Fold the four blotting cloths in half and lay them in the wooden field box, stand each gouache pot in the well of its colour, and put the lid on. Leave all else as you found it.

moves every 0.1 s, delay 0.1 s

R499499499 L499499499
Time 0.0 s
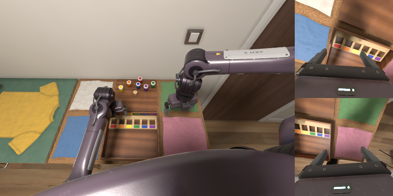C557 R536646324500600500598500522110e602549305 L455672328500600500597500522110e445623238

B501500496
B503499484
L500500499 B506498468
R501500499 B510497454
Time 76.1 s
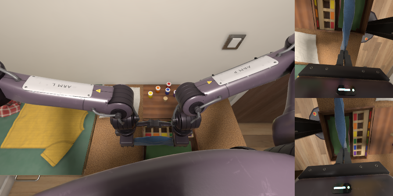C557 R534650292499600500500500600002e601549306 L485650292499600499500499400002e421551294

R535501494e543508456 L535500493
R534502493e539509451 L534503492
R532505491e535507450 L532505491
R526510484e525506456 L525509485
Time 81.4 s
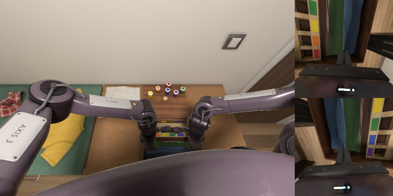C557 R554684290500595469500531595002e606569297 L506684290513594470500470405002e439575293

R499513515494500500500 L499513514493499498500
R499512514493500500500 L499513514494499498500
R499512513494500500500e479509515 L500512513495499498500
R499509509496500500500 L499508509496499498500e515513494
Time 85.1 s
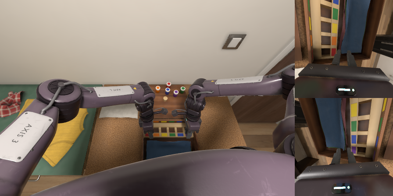C557 R553678305500594466500534594020e604565300 L505678305515593467501466406020e441571295

R497488502509500500500 L497488501508502504500
R497491501507500500500 L498491500506501502500
R498494500504500500500 L498494500504500501500
L498497500502500501500
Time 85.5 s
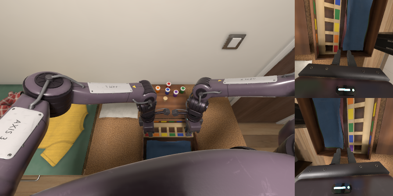C557 R552673306500597477500523597020e607563297 L504673306510597477500476403020e438568296

hold
hold
hold
hold
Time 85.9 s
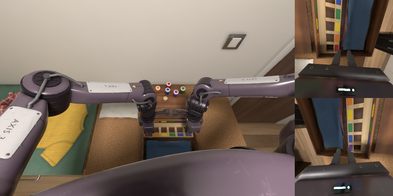C557 R552673306500597477500523597020e607563297 L504673306509597477500477403020e439567296

hold
R499499498
R499499498 L499499498
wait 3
R494498502502500500523 L494499502502500501524
R488497506504500500500 L488498506504500501500
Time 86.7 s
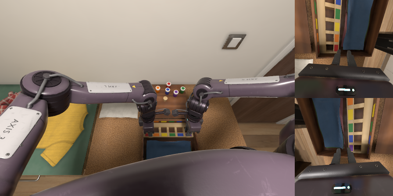C557 R551673307500598478500522598020e607563298 L503673307509597478500478402020e438567296

R477495513507500500500 L477495513507500502500
R468493520510501500500e481500518 L467493520510501504500
R463491524510501500500 L463492524511501505500
R462490525510500500500 L462491525510500504500
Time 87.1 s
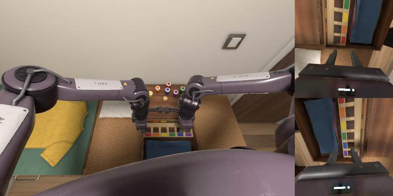C557 R539670315500600491501509600043e600563304 L490670315504600492500492400044e430562296

R463490525508500500500 L463490525508500503500e481483498
R464489524506500500500 L464489524505501502500
R464488523 L465488524
R464488523 L465487523501500501500
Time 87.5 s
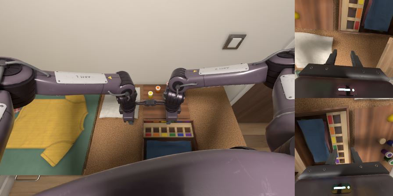C557 R524666326500600500500500600043e588564312 L475666326501600500499500400044e421555294

R464486524 L464487523
R465485523 L465486522
R465485522 L465485522
R466484523 L466484522
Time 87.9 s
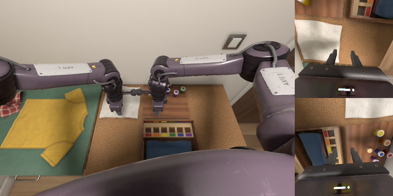C557 R510661336500600500500500600043e578563317 L462661335500600500500500400044e417552292

R467484524 L467484523e496490499
R468484525 L468484525e499490501
R470484526 L469484527e504494502
R472485527e458486504 L471484529e509497504
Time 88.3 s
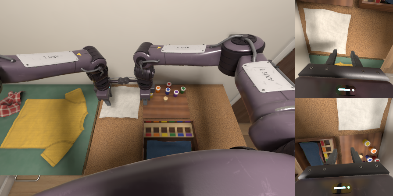C557 R494653349500600499500501600043e559560322 L446653349500600500500500400044e414546291

R474485529e455480502 L474485531e517500507
R477486531501501500500e454481498 L476486533e524508509
R481487530e454490495 L480488533500501500500e532516512
R484489528501502500500 L482490530500502500500
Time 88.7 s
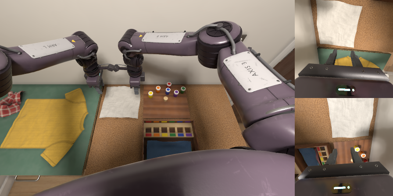C557 R484647362500600500501500600043e541552321 L435648363500600500499500400044e423548294

R490492521 L487493522
R495494513500501500500 L494493514501501501500
R498496505 L498494506
L501496499501500500500
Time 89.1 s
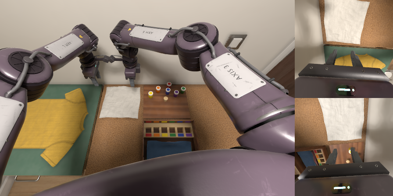C557 R480645369500600499503501600043e530553318 L432645372500600500497500400044e435554296

hold
L499499495
hold
R502500498
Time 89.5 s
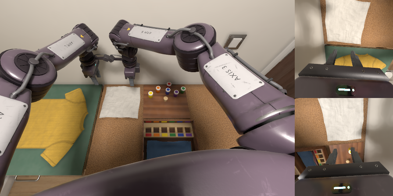C557 R480645370500600500503500600043e530553319 L431645372500600500497500400044e435554297

hold
hold
hold
R503499496
R504499496
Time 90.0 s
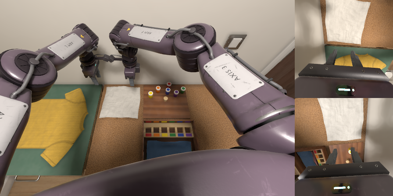C557 R480645370500600500503500600043e530553319 L431645372500600500497500400044e435554297

hold
hold
hold
R502500498 L500501495
